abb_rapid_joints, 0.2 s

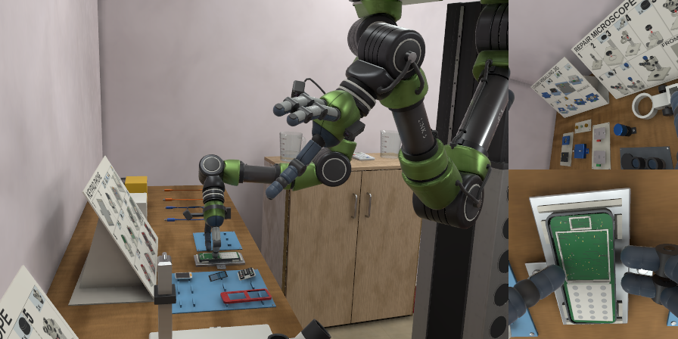R joints 23 9 84 43 -98 87, 517 -322 19, 1 5 -100, -27 -96 -5, 41, tips 0 -30 130, 12 28 130, -12 28 130. L joints 16 29 116 20 -112 30, 703 348 432, 90 24 -37, -19 -55 -81, 126, tips 0 75 145, 12 -74 147, -12 -74 147. Torso joints 720. Base. Camera 1049 942 557, -45 -87 -21, -89 45 3
T_ROB_R: MoveAbsJ [23.2,9.4,84.4,42.6,-97.5,87.0], vmax, fine, tool0;
T_ROB_R: g_MoveTo 40.5;
T_ROB_R: Set_thumb [0.0,-29.7,129.6];
T_ROB_R: Set_index [11.5,27.9,130.1];
T_ROB_R: Set_middle [-11.5,28.0,130.3];
T_ROB_L: MoveAbsJ [15.7,29.3,116.2,20.2,-112.2,30.2], vmax, fine, tool0;
T_ROB_L: g_MoveTo 126.1;
T_ROB_L: Set_thumb [0.0,75.2,145.4];
T_ROB_L: Set_index [11.5,-74.1,146.5];
T_ROB_L: Set_middle [-11.5,-74.1,146.5];
Set_torso [719.9];
Set_base [0.0,0.0,0.0];

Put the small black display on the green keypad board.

T_ROB_R: MoveAbsJ [22.6,9.4,84.4,42.7,-97.1,87.4], vmax, fine, tool0;
T_ROB_R: g_MoveTo 40.7;
T_ROB_R: Set_thumb [0.0,-29.8,129.6];
T_ROB_R: Set_index [11.5,27.7,130.0];
T_ROB_R: Set_middle [-11.5,27.8,130.2];
Set_base [-0.1,0.0,0.0];
